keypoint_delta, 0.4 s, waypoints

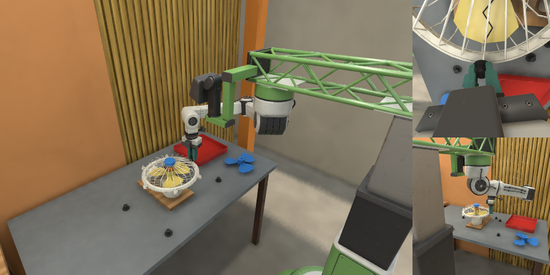R -79 700 1070, 0 100 0, -87 0 49, 18. Base. Camera 873, 0 48 88, 100 1 0

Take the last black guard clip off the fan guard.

R500466505485500509517500491 B500500500
